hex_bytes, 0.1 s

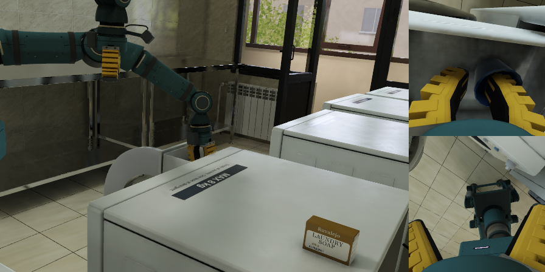R -213 142 984, 0 100 0, 16 0 -99, 87. L 24 430 1247, 11 99 -8, 82 -14 -56, 20. Camera 1252, 2 26 96, 100 -7 0

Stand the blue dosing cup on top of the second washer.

80080080080080080000A800800800800800800F6A
